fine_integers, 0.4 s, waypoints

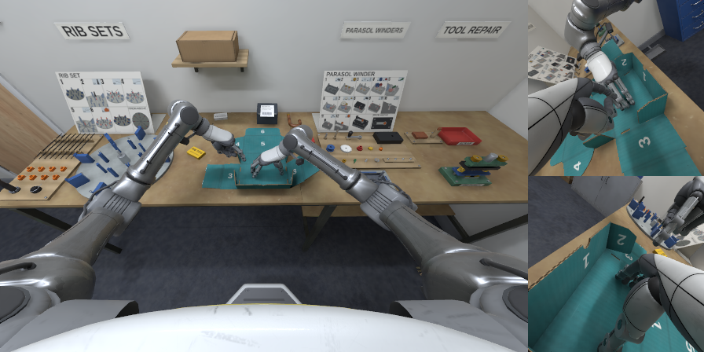R 621 -18 11, 1 3 -100, -1 100 3, 104, tips 9 -11 132, 25 113 135, 7 113 135, -11 113 132. L 630 149 105, 0 -1 -100, -10 99 -1, 0, tips 27 -85 102, 31 -119 131, 6 -44 71, -11 -41 63. Base. Head 0 52. Camera 127 -1 623, 62 0 -78, 0 -100 0
62065,-1754,1103,-206,31264,539,10370,870,-1087,13214,2525,11291,13470,657,11288,13536,-1125,11345,13163,62955,14934,10470,-1616,31347,-201,0,2720,-8524,10192,3097,-11890,13071,563,-4362,7064,-1108,-4054,6298,0,0,0,6,9001

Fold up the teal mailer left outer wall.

61958,-1778,-342,-151,31431,213,9263,968,-596,13322,2500,11315,13455,360,11303,13623,-1130,11344,13166,63063,18440,14768,-1619,31338,-218,0,2737,-8556,10232,3109,-11969,13053,583,-4346,6923,-1110,-4056,6291,0,5,4,12,9002
